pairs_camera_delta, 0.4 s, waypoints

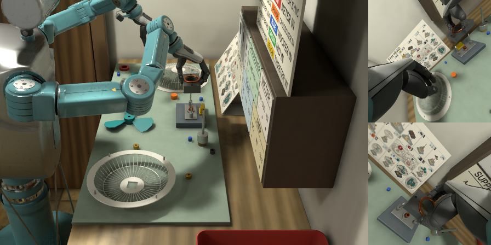R 25 -150 1508, -1 84 54, 100 -2 5, 51, tips 15 15 124, 24 81 125, 5 81 125. L -126 -291 1669, -1 84 55, -100 -1 -1, 9, tips 15 -35 125, 23 -59 126, 7 -59 125. Base. Camera 1671, 1 -84 -54

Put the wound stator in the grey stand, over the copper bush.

R: position x=-1 y=+15 z=+19 rotation rx=+0.4 ry=+1.3 rz=+0.7 grip=-15 thumb thumb_x=+4 thumb_y=+49 thumb_z=-19 index index_x=-2 index_y=-27 index_z=-6 middle middle_x=+0 middle_y=-27 middle_z=-9 | L: position x=+0 y=+0 z=+0 thumb thumb_x=+0 thumb_y=+0 thumb_z=+0 index index_x=+0 index_y=+0 index_z=+0 middle middle_x=+0 middle_y=+0 middle_z=+0 | base forward=+0 left=+0 turn_left=+0.0
